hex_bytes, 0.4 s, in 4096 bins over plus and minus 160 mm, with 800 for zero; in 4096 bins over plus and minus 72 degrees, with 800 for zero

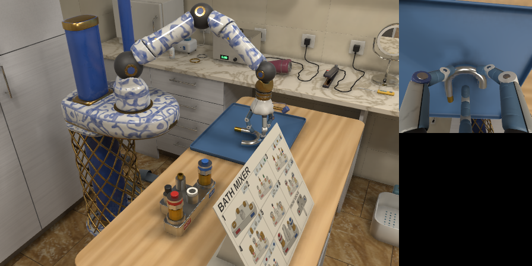R 230 749 1249, -1 100 1, -81 -1 -58, 47, tips 0 -31 147, 28 16 147, -27 16 147. Base. Camera 810, -1 52 86, 100 2 0

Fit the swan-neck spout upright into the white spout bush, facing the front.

7F87E2807800800800AB2800800800800800800800800800800800800
